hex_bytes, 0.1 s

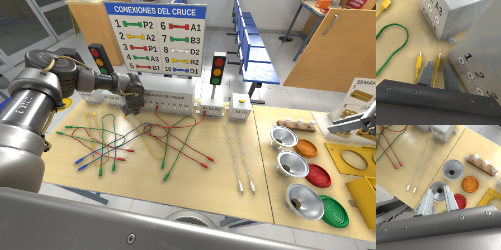R 432 319 251, -25 91 34, 81 0 59, 26. L -324 583 571, -42 78 46, 75 0 67, 25. Base. Camera 616, 0 78 62, 100 0 0

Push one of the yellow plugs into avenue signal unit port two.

800800800800800800C3A7D6805839800800800C6A800800800
